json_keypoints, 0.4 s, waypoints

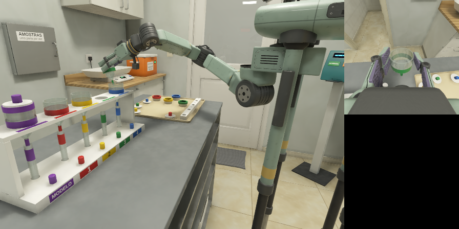R 802 261 261, 84 19 -51, 22 -98 0, 57. Base. Camera 22 837 343, 56 -77 -32, -80 -59 2
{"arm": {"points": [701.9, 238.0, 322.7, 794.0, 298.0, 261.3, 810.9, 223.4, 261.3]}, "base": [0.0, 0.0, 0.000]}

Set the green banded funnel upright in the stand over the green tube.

{"arm": {"points": [593.4, 317.3, 324.7, 684.8, 397.2, 295.3, 713.6, 334.4, 295.3]}, "base": [-0.1, -0.1, 0.000]}
